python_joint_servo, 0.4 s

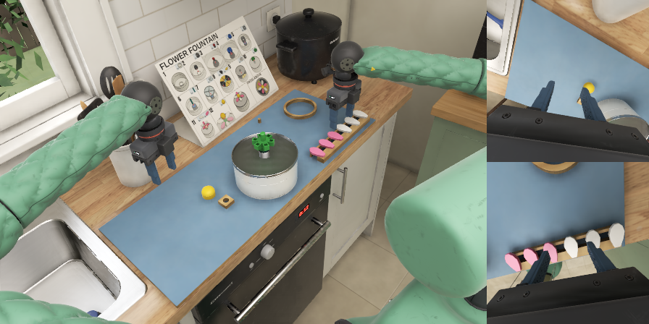R joints 91 56 -80 110 -87 99 -144, 732 -293 71, 0 0 -100, 31 -95 0, 71. L joints 123 55 -110 113 109 -90 89, 685 279 160, -1 0 -100, 56 -83 -1, 50. Torso joints 550. Camera -57 337 799, 70 -26 -67, -42 -90 -10
right.servo_j([1.580, 0.975, -1.396, 1.915, -1.510, 1.734, -2.514])
right.gripper.move(0.071)
left.servo_j([2.145, 0.966, -1.918, 1.980, 1.910, -1.571, 1.556])
left.gripper.move(0.050)
torso.move(0.550)

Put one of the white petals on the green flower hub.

right.servo_j([1.569, 0.985, -1.397, 1.916, -1.523, 1.721, -2.573])
